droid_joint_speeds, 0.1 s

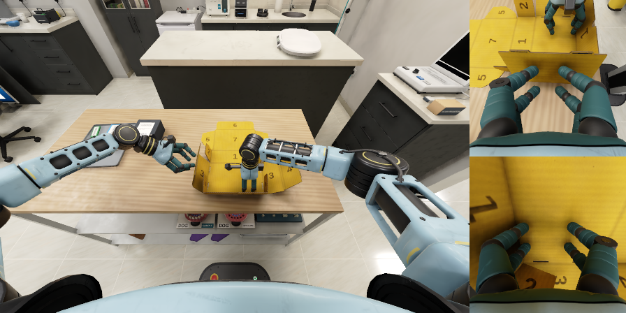R joints 67 22 -93 84 70 -77 64, 459 -54 17, 0 0 -100, 100 2 0, 56, tips 19 -36 131, 19 37 131, -19 35 131, -19 -37 131. L joints 64 63 -81 95 121 -52 14, 489 175 122, 10 -71 -69, -100 -7 -7, 28, tips 18 23 131, 19 -21 131, -19 -20 131, -19 20 131. Torso joints 748. Base. Head 0 52. Camera 123 2 622, 62 0 -79, 0 -100 0

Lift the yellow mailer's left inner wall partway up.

[0.00, 0.00, 0.00, -0.01, 0.00, 0.00, -0.01, 0.44, 0.000, 0.000, 0.000, 0.000, 0.000, 0.000, 0.000, 0.000, 0.000, 0.000, 0.000, 0.000, 0.74, -0.65, -0.21, -0.01, -1.12, -1.11, 0.73, 0.75, 0.000, 0.000, 0.000, 0.000, 0.000, 0.000, 0.000, 0.000, 0.000, 0.000, 0.000, 0.000, -0.001, 0.000, 0.000, 0.00, 0.00, 0.00]
